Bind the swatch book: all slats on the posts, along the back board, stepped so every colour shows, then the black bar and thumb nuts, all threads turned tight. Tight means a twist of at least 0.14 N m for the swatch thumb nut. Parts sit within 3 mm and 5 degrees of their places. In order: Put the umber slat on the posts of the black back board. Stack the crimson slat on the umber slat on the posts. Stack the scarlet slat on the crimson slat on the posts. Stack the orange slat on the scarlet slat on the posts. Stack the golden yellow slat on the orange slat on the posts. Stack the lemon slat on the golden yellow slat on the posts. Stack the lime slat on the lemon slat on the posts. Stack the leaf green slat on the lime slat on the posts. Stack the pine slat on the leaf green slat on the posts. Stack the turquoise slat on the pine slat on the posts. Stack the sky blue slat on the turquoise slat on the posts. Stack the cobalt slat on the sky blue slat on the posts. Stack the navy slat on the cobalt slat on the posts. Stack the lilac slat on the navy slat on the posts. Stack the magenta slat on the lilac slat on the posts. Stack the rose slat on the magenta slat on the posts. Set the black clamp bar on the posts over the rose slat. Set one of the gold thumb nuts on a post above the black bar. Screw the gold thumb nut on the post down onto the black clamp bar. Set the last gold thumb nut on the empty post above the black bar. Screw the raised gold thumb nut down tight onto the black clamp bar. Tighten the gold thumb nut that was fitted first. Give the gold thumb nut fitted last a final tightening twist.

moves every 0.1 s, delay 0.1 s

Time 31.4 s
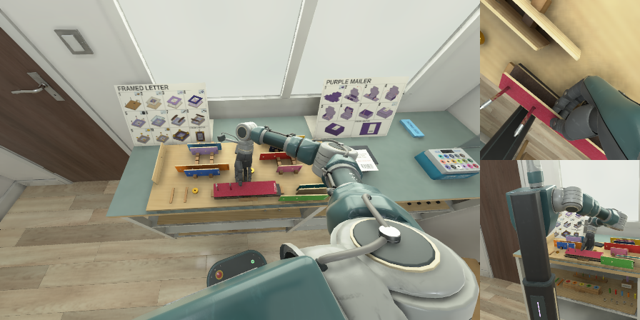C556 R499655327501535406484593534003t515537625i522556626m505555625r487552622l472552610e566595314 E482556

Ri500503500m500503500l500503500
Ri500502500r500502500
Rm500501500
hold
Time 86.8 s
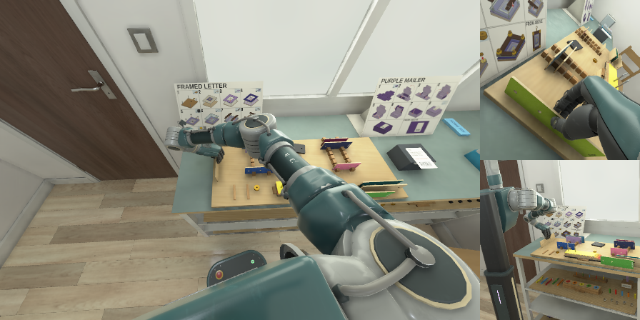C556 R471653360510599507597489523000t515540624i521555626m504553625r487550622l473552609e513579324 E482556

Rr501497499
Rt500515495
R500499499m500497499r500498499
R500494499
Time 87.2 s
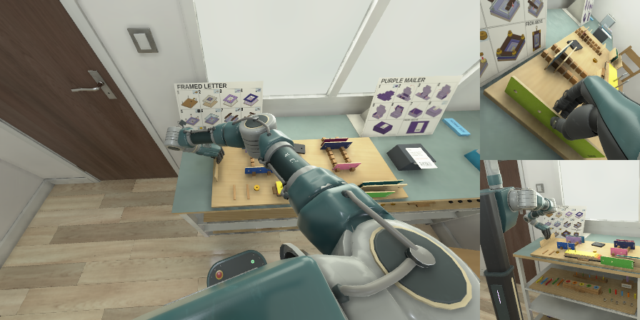C556 R471653360510599507597489523000t516540624i522555625m504553624r488549622l473551609e513579324 E482556

R500487499
R500477498500500501500
R502468498499499503500e514481510
R510460497498496506500e530473515
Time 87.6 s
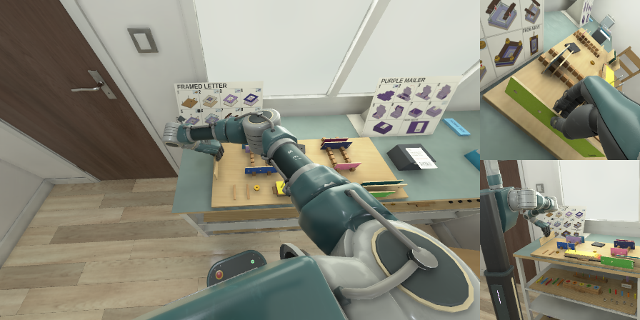C556 R471646360509599507597490523000t516540624i522555626m504553625r487550622l473551609e515576325 E482556

R520458495497492509500e545464517
R531472491496487513500e562470513
R539488488494483515500
R543498486492481517500
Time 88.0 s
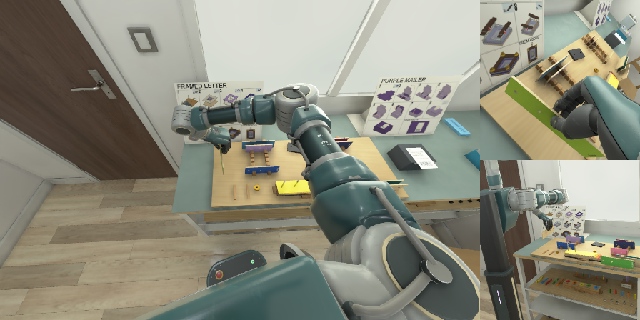C556 R480632357492600502593506537000t516540624i522555626m504553625r487550622l473551609e534563332 E482556

R543499487491481517500
R542501486490481517500
R540501486490481516500
R540501486489482515500
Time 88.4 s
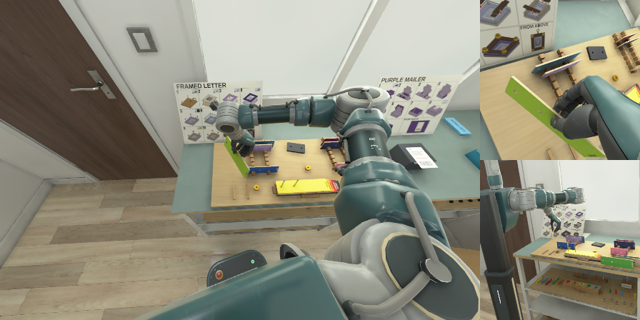C556 R497631352469594484574534559000t516540624i522555626m504553625r487550622l473551609e567561326 E482556

R541501486488482514500
R541501487487481514500
R541501487486481514500
R540501489485481513500
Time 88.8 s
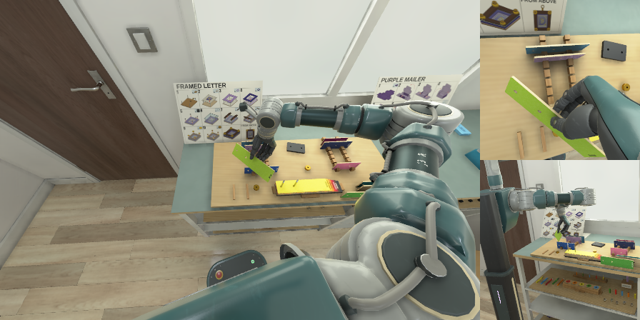C556 R515632345459581459546558567000t516540624i522555626m504553625r487550622l473551609e592560312 E482556

R540502489485481512500
R539502490484481511500
R539502489484481510500
R538501489483481509500
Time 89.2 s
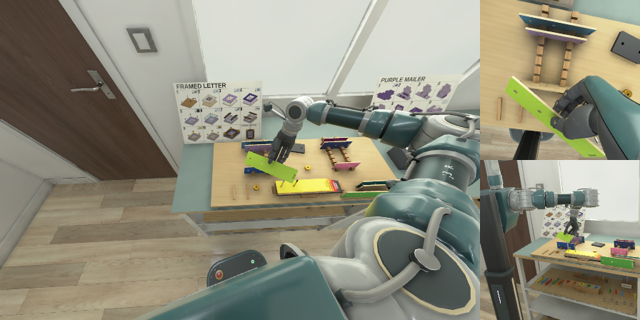C556 R532632341462562431517578560000t516540624i522555626m504553625r487550622l473551609e602559302 E482556

R537501487483480508500
R536501487482480507500
R535502486482480505500e490505510
R533503487483481504500e488503512
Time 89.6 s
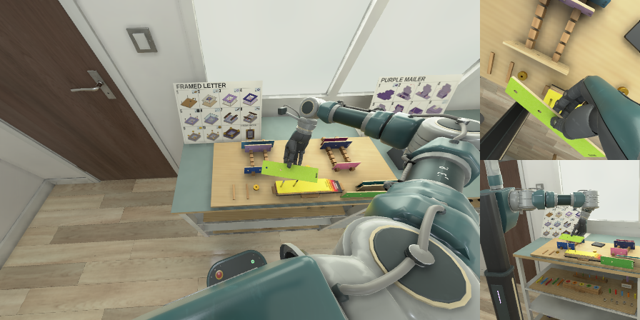C556 R549632335479537410494592539000t516540624i522555626m504553625r487550622l473551609e602562302 E482556

R530505488485483503500e487506513
R524506491488487502500
R516505493492491501500
R508503495496495500500
